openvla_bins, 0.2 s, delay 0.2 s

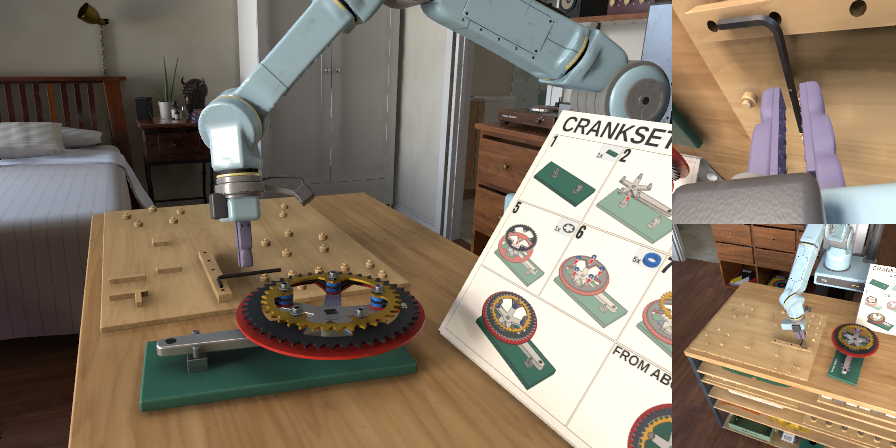R -129 49 808, 8 100 2, -34 1 94, 10. Base. Camera 1156, 1 -96 -29

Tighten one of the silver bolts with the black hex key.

129 135 128 128 128 128 35 128 128 128
